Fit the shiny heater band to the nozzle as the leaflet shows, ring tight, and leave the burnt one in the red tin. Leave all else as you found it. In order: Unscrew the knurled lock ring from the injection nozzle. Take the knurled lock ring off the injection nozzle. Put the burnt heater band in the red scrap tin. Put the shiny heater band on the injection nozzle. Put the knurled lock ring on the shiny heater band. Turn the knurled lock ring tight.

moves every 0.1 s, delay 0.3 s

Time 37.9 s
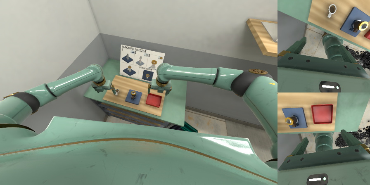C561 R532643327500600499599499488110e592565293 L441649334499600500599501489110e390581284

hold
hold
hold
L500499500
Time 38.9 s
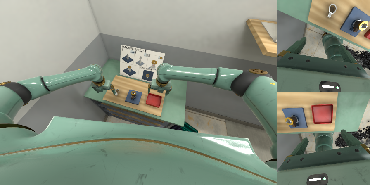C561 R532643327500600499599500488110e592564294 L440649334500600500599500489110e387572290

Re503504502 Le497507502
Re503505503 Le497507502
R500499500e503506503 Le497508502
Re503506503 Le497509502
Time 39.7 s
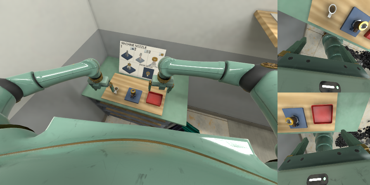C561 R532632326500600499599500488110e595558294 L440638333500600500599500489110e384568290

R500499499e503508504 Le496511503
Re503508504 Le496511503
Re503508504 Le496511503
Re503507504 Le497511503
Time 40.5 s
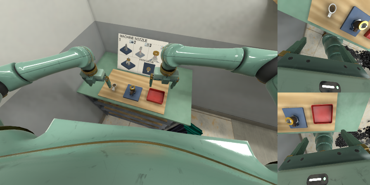C561 R532614323500600500599500487110e597547295 L440620330500600499599500489110e380560290

Re502507504 Le498512504
Re502506504 Le498511504
Re502507504 Le498511505
Re502507504 Le498511505
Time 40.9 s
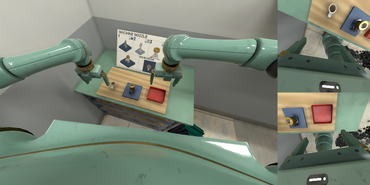C561 R532606322500600499599500487110e598542295 L440612329500600499599500489110e379555289

R500500499e502507504 Le498511505
Re501507504 Le498511505
Re501507504 Le499512505
Re501507504 Le499511505
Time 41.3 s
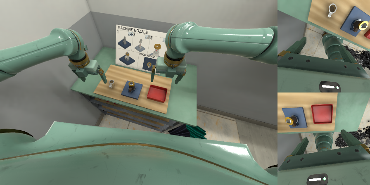C561 R531595319500600499599500487110e599535294 L439601326501600499599499489110e377551289

Re501506503 Le499509505
R500501500500499500500e501505503 L500501500e499508504
Re500504502 Le500507504
Re500504502 Le500507503
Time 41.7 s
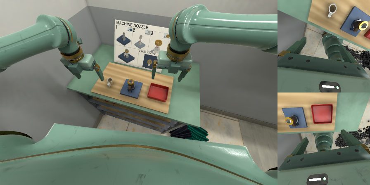C561 R531586316500600499599500487110e599529293 L439592323501600499599499489110e376546288

R501500499e500503502 L500500499e500505503
Re500503502 Le501504503
hold
Re499502501 Le500503502
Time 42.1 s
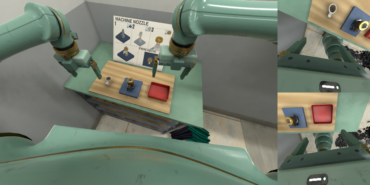C561 R531581314500600499599500488110e600525292 L439587321501600499599499489110e376543288

R499501499 L500501499
hold
hold
hold
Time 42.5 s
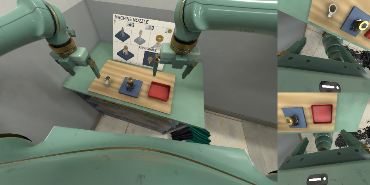C561 R531578313500600499599500488110e600523291 L439584320501600499599499489110e376542287

hold
hold
R494502503500505500460 L497504502500500501460
R486505506500510500460 L492509504501500501460
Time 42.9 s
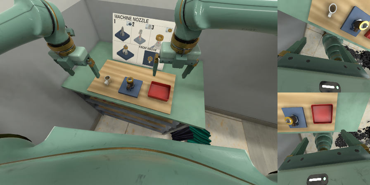C561 R531578313500600499599500488110e599522291 L439584320501600499599499489110e375542287

R475509512500511500472 L486517508501500500463
R465511516500511500500 L482523511
R459513518500512500500 L479526513
R458514519501512500500e457510516 L480525512
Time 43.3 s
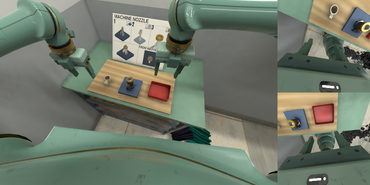C561 R525580316500600499597500477064e593522294 L435588322500600500599500489068e374543285

R458515519501511501500 L485518509
R458515519501511501500 L491511505
R459515519501511501500 L496505502
R460517518501511501500
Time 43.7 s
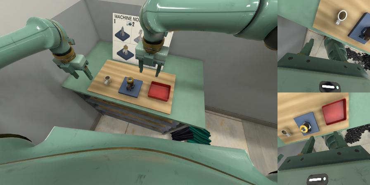C561 R509586324501600499592499462064e579524300 L428598327500600499599500489064e373547282

R466524516501512500500
R474529511501512500500
R486526506501511501500
R496519502501510501500
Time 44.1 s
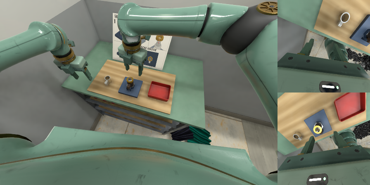C561 R492593332501600499585499447064e560529304 L426600328500600500599500489064e372548281

R500510500501506501500
R500503500
hold
hold
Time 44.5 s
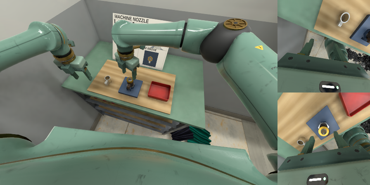C561 R486604335500600499575499434064e550536304 L426600328500600500599500489064e372548280

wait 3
R501499499
L501499499
R500499499500501500500
hold
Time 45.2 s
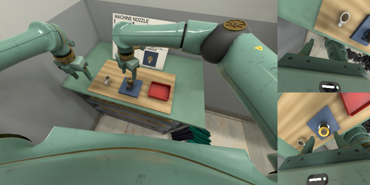C561 R487604335500600500575500434064e551536304 L426600328500600500599500489064e372548280

L500500500
R500500500
R500504500500502500500
R500510500500505500500
R500518500500506500500
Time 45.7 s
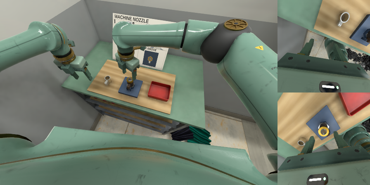C561 R487604334500600500574500433064e551536304 L427600328500600500599500489064e372548281

R500522499500506500500
R500519500500506500500
R501513500500501500465
R501506500501480500500
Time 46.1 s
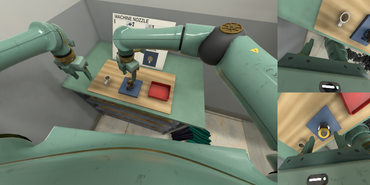C561 R487608335500600499570499429064e550538304 L427600328500600500599500489064e372548281

R500501499501457500500
R500499500500447500500
R500499500500445500500
R500499500500445500500
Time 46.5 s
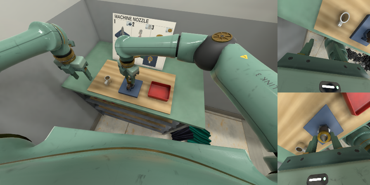C561 R487614335500600500581500442039e550544303 L427600328500600500599500489064e372548281

R500499500500445500500
R500499500500445500500
R500499500500445500500
R500499500501445500500
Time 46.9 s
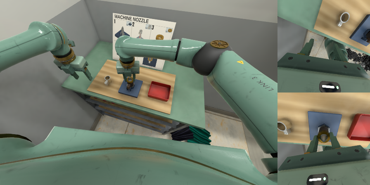C561 R487614335500600500598500521038e551549302 L427600328500600500599500489064e372548281

R500499500501445500500
R500499501501445500500
R500499501501445500500
R500499501501446500500
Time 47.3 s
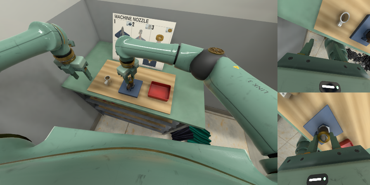C561 R487614334500600500550500587038e551553302 L427600328500600500599500489064e372548281

R500499501501446500500
R500499501501445500500
R500499501501445500500
R500499501501445501500
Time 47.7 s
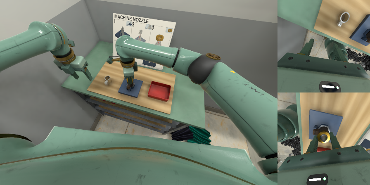C561 R487614334500600500479500598038e551556301 L427600328500600500599500489064e372548281

R500499501501445501500
R500499501501445501500
R500499501501445501500
R500499501501445501500
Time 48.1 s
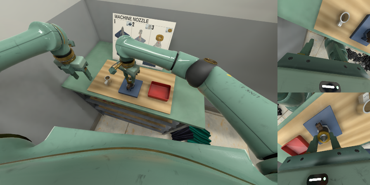C561 R487614334500600499409500540038e550560300 L427600328500600500599500489064e372548281

R500499501501445501500
R500499501501446501500
R500499501501446501500
R500499501501445501500
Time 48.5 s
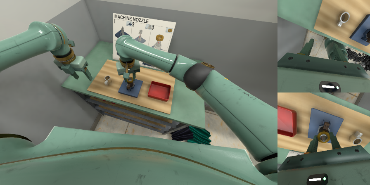C561 R487614334500600499405500469038e549562299 L427600328500600500599500489064e372548281

R500499501500452501514
R500499501500491501500
R500499501500533501500
R500500500500552500500
